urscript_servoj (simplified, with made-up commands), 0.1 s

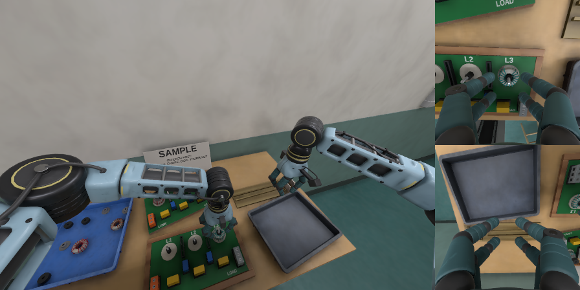R joints 73 72 -64 117 90 -101 -52, 415 -305 176, 0 0 -100, -10 100 0, 24, tips 19 -20 131, 19 20 131, -19 20 131, -19 -21 131. L joints 97 4 -107 96 -85 73 8, 373 -64 75, 0 0 -100, 12 -99 0, 39, tips 19 28 131, 19 -27 131, -19 -27 131, -19 27 131. Torso joints 651. Base. Camera 140 -19 588, 80 -15 -58, -19 -98 0
right: servoj([1.2670, 1.2636, -1.1100, 2.0468, 1.5667, -1.7587, -0.9043])
right: rq_move(199)
right: set_thumb([0.019, -0.020, 0.131])
right: set_index([0.019, 0.020, 0.131])
right: set_middle([-0.019, 0.020, 0.131])
right: set_ring([-0.019, -0.021, 0.131])
left: servoj([1.6874, 0.0719, -1.8697, 1.6813, -1.4865, 1.2688, 0.1325])
left: rq_move(166)
left: set_thumb([0.019, 0.028, 0.131])
left: set_index([0.019, -0.027, 0.131])
left: set_middle([-0.019, -0.027, 0.131])
left: set_ring([-0.019, 0.027, 0.131])
set_torso([0.651])
set_base([0.000, 0.000, 0.0000])

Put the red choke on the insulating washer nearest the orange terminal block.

right: servoj([1.2676, 1.2617, -1.1101, 2.0465, 1.5661, -1.7599, -0.9029])
right: set_index([0.019, 0.021, 0.131])
left: servoj([1.7240, 0.1787, -1.8643, 1.7750, -1.4751, 1.2802, 0.1964])
left: rq_move(159)
left: set_thumb([0.019, 0.030, 0.131])
left: set_index([0.019, -0.029, 0.131])
left: set_middle([-0.019, -0.029, 0.131])
left: set_ring([-0.019, 0.029, 0.131])
set_base([0.000, 0.000, -0.0001])
